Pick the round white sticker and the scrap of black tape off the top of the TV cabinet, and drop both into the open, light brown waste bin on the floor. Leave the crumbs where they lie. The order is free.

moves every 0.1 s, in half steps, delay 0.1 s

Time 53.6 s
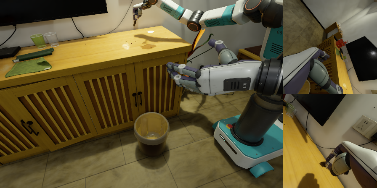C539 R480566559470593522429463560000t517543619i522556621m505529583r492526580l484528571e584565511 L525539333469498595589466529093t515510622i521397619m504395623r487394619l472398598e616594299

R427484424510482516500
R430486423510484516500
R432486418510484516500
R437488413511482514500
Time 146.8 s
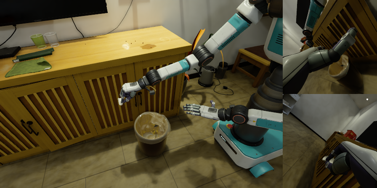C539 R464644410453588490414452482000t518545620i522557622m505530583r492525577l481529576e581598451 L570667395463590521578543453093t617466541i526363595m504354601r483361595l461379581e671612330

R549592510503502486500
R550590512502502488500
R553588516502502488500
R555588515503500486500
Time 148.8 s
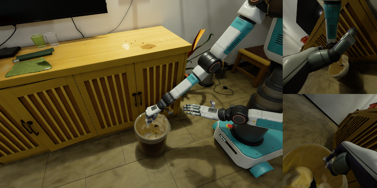C539 R501703420483598497403482482000t518541621i521559622m505529583r492525577l481529576e589603441 L570667395463590521578543453093t617466541i526363595m504354601r483361595l461379581e671612330

Rt500492502 L500500500
Rt499492501i500502500
Rt499492501i500502500
Rt499492501
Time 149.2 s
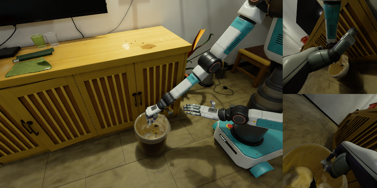C539 R500703420483598497403482482000t518531623i520561622m505529583r492525577l481529576e589603441 L570668395463590521577543453093t617466541i526363595m504354601r483361595l461379581e671612330

Rt499492501i500502500
Rt499491501i500504501
Rt499491501i500505501
Rt499491500
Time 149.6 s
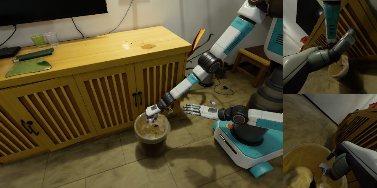C539 R500703420483598497403482482012t517520624i520565623m505529583r492525577l481529576e588603441 L570668395463590521577543453093t617466541i526363595m504354601r483361595l461379581e671612330

Rt499491500
Rt498491499i500502500
Rt499493499
Rt499495499i500502500
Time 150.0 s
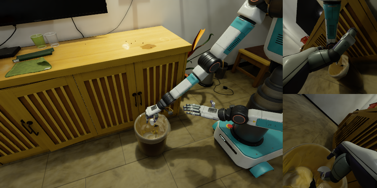C539 R500703420483598497403482482023t515511624i520567623m505529583r492525577l481529576e588603441 L570668395463590521577543453093t617466541i526363595m504354601r483361595l461379581e671612330

Ri500502500
Rt500500499
Ri500502500m500500502r499501503l503500501
Rt500502499i500502500m501502503l502502502
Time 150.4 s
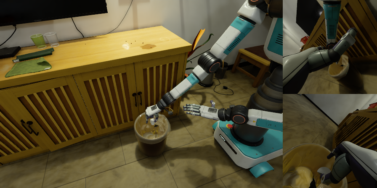C539 R500703420483598497403482482028t515506623i520570624m505529583r492525577l481529576e588603441 L570668395463590521577543453093t617466541i526363595m504354601r483361595l461379581e671612330

Ri500504500m501502503r499501503l502502503
Rm500502503r499501503l501502503
Ri501503500m499502503r499501503l501502503
Ri501503500m499502503r499502503l501502503
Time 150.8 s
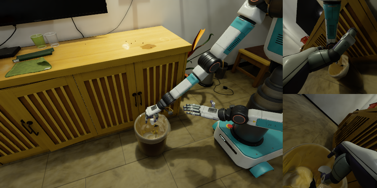C539 R500703420483598497403482482029t515508622i520573624m506531587r491526581l481530580e589603441 L570668395463590521577543453093t617466541i526363595m504354601r483361595l461379581e671612330

Ri501504500m499502503r499502503l501502503
Ri500504500m500502503r499502503l501502503 L502498501
R501500498i500505500m500502503r499502503l501502503
Ri500504500m500502503r499502503l501502503
